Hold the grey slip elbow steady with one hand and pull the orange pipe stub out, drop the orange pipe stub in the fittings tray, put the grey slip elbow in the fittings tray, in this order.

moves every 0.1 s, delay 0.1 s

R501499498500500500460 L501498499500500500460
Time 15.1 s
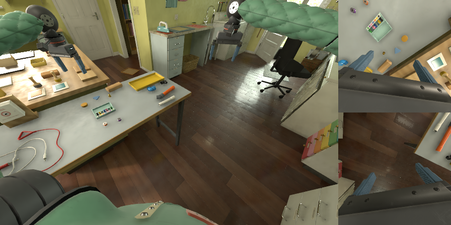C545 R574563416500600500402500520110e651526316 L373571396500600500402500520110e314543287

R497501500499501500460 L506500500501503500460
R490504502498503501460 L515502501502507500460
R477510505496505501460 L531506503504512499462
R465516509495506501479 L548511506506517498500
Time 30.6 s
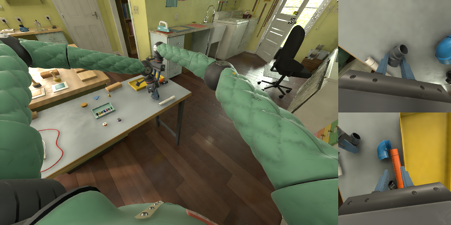C546 R474615451480596479428500569032e551556353 L480626409525597498508500600032e362532350

hold
hold
hold
hold
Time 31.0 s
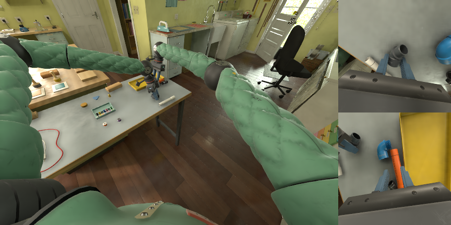C546 R474615451480596479428500569032e551556353 L480626409525597498508500600032e362532350

hold
hold
hold
hold
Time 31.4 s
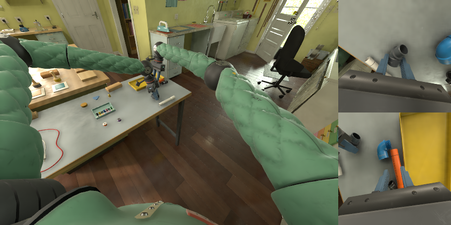C546 R474615451480596479428500569032e551556354 L480626409525597498508500600032e362532350

hold
hold
hold
hold
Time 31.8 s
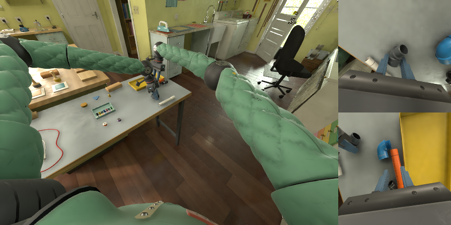C546 R473615451480596479428500569032e551556354 L480626409525597498508500600032e362532350

hold
hold
hold
hold
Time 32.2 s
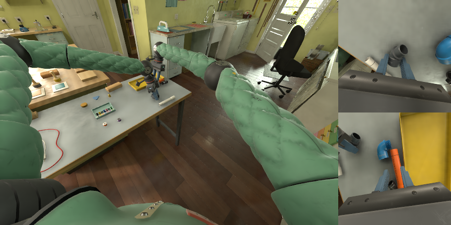C546 R474615451480596479428500569032e551556354 L480626409525597498508500600032e362532350

hold
hold
hold
R499504496
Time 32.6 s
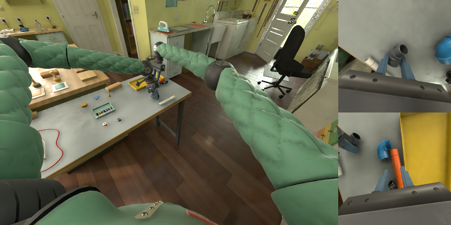C546 R473615451480596479428500569032e551556354 L480626409525597498508500600032e362532350

R496509494
R494515493
R495517493
R496517493
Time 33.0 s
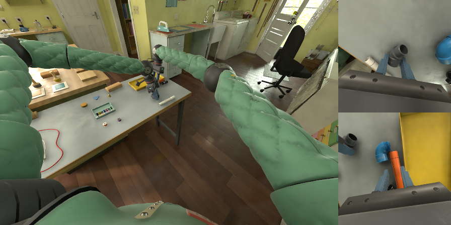C546 R471620450480596479428500569032e551558353 L480626409525597498508500600032e362532350

R498513494
R499509495
R500505496
R500501497
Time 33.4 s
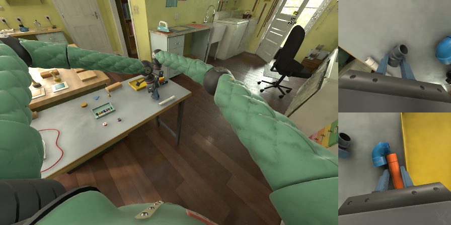C546 R470626448480596479428500569032e551562353 L480626409525597498508500600032e362532350

hold
R501498498500500500468
hold
hold
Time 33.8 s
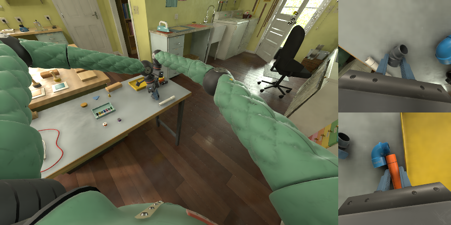C546 R470627448480596478428500569024e551562353 L480626409525597498508500600032e362532350

hold
R501497498 L501497499
R501492498 L501492499
R501485498 L501485499
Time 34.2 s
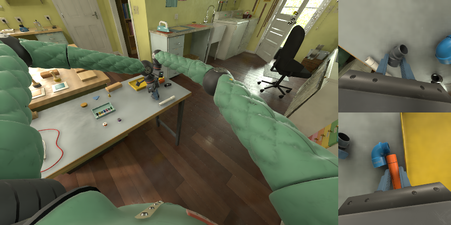C546 R470626448480596478428501569024e551562353 L480626409525597498508500600032e362532350

R501473497e484489499 L501473498e500494499
R501464497 L501464498e500490498
R501464498 L500465499e500491498
R501473498 L500473499e502495500
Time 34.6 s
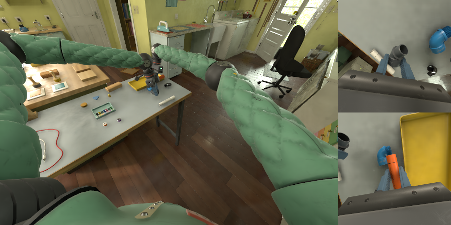C546 R470615448480596479428500569024e552556353 L480615409525597498508500600032e361528348

R501486498 L500486500
L501494500
hold
hold
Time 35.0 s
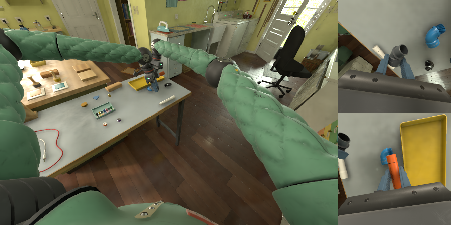C546 R470610448480596478428500569024e552552354 L480610410525597498508500600032e361526347

R493495503502502502500 L496494498
R484495509505504504500 L489491498
R471504516507505506500 L477490497
R465516520509507508500 L468492497e481507486
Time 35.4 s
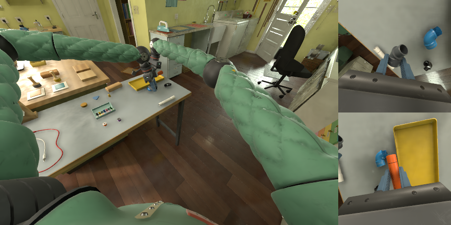C546 R465609452476596483430495571024e549553353 L476608409525597498508500600032e358526346

R468526517510508508500 L464495498e480506484
R482528512511508508500 L468497498
R493523507509506507500 L477498497
R500514503506505506517 L486497498
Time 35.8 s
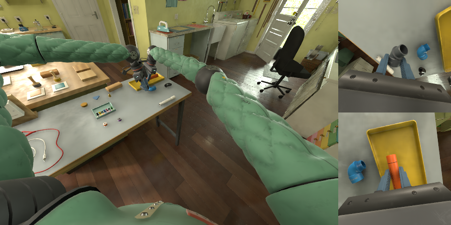C546 R454621459465593499439478576024e543560353 L463607409526597498508500600032e350527338

R500505499504503503500 L493497498
hold
hold
hold
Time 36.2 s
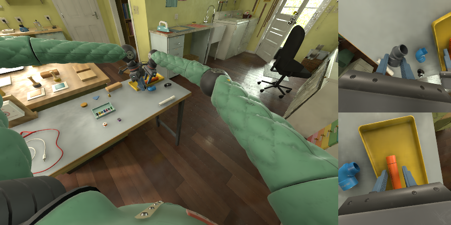C546 R453623460461592504443472577041e548563353 L459606408525597498508500600032e346529335

L501499499
R502498498
hold
hold
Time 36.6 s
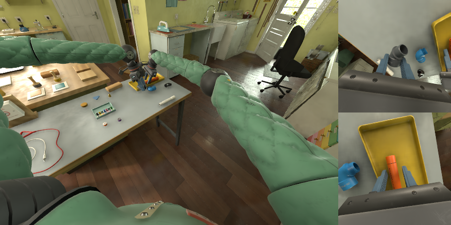C546 R453624460461592504443472577041e549563353 L459607409525597498508500600032e346529335

R506486497e487498500
R512474496500499500503e496490501
R524467494499494497500e497484502
R533469490497489493500 L501498500
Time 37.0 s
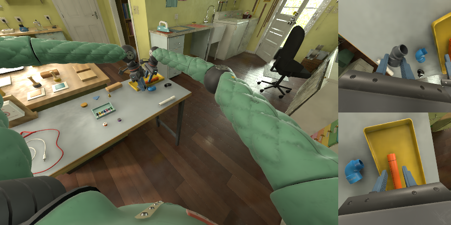C546 R458616459463593502440474576044e554558354 L459607408525597498508500600032e346529335

R542473487497486491500 L497497507
R547481484497485491500 L492497516
R551490483497485491500e516494500 L485498528e508503509
R551496483498485490500e517494500 L480501539e511504512
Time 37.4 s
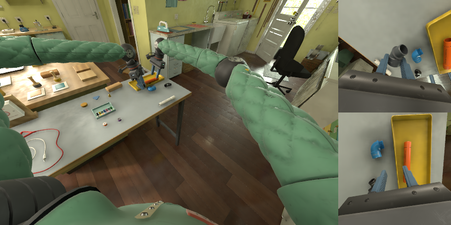C546 R474608454474596493425484564044e562552354 L457606414526597498508500600032e346529336

R549504484499485490500e515499499 L477504543e512506514
R545511485499485490500e512504499 L476507545501500500500e514509516
R531514490499488492500e499507500 L476509544e516511518
R517513494499491494500 L477512544e519512520
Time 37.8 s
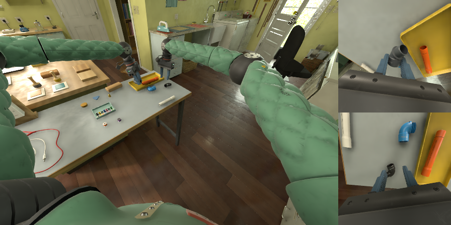C546 R493611449489599488412496547044e575548353 L447609432526597498508500600032e349530339

R506508496500495496500 L478517542e521515522
L479521539e523516523
L484523530
R502498499 L489523521
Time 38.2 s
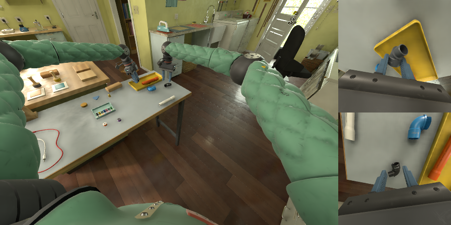C546 R495615448494599488409500541044e576549353 L438617449526597498508500600032e355534345

L495518511
L498512504501500500517
L499505500
hold
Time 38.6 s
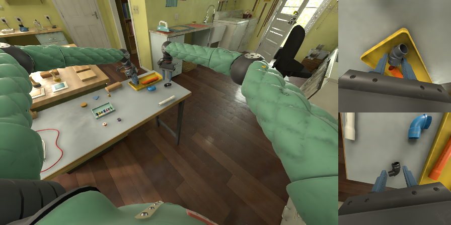C546 R495614448494599488409500541044e576549353 L435625454526597498508500600048e358539348

hold
hold
L501498499
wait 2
R499506497 L499490499
